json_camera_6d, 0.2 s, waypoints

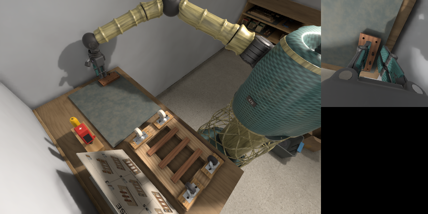R -397 -224 999, -9 57 82, -72 -60 35, 29. Base. Camera 1652, 8 -57 -81
{"arm": {"position": [-0.397, -0.224, 0.999], "rotation": [-0.689, 0.558, -0.463, -0.720, -0.602, 0.346], "gripper": 0.029}, "base": [0.000, 0.000, 0.000]}

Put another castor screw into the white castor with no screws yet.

{"arm": {"position": [-0.398, -0.217, 1.010], "rotation": [-0.691, 0.556, -0.461, -0.718, -0.603, 0.348], "gripper": 0.029}, "base": [0.000, 0.000, 0.000]}
